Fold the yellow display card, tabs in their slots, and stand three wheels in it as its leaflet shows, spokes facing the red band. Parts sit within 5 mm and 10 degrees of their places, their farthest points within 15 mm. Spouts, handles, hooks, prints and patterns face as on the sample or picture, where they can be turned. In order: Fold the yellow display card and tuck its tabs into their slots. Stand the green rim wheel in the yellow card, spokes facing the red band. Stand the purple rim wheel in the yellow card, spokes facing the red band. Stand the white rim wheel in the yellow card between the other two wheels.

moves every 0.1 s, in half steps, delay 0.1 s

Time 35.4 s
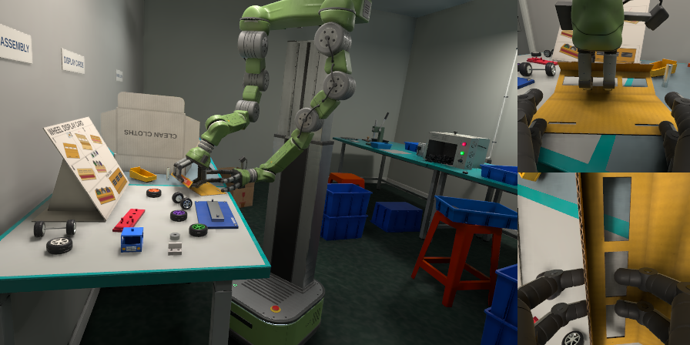C512 R436583541459587472573549548024t518478632i518518631m482518631r482478631e486513630 L463582563417508445445500583126t518574647i518426647m482426646r482574647e552513575

R508510509496500509500t500510497
R508508509489502518500t500510496r500510496
R510508510485502522500
R513510511485500522500t500509496
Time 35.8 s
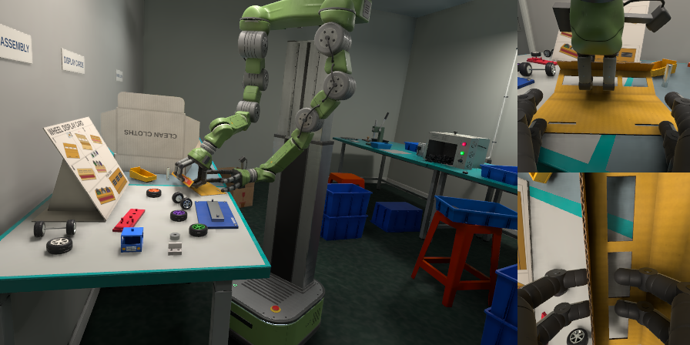C512 R435582541451581467567559544021t518481631i518518631m482518631r482481631e487513633 L463582563417508445445500583126t518574647i518426647m482426646r482574647e552513575

R511512512492500514500r500508497
Lr500502499
hold
hold
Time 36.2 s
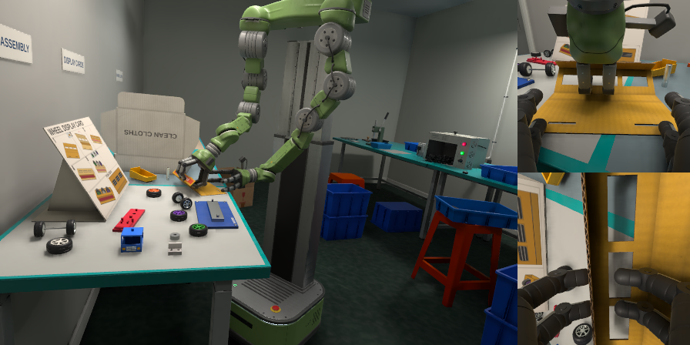C512 R436581541444574462561568541021t518481631i518518631m482518630r482481631e488514637 L463582563417508445445500583126t518574647i518426647m482426646r482574647e552513575

R497504502510502485500t500505496i500503500m500503500r500505497
R486496496518502474500 Lm500504502
R483494491513500481500t500503497r500503498
R485496490t500501499r500501499
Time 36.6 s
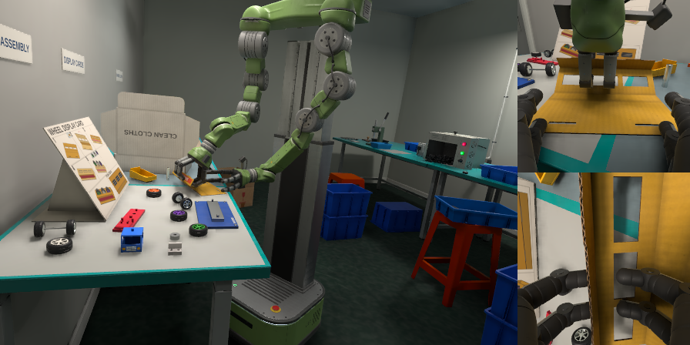C512 R434580541452582468569557545020t518484628i518520631m482521630r482484629e487513633 L463582563417508445445500583126t518574647i518426647m482426647r482574647e552514575

R490496494t500499500m500500501r500499500 Lm500503501
Rt500498500r500498500
Rt500498500r500498500
Rt500498501m500499501r500498501
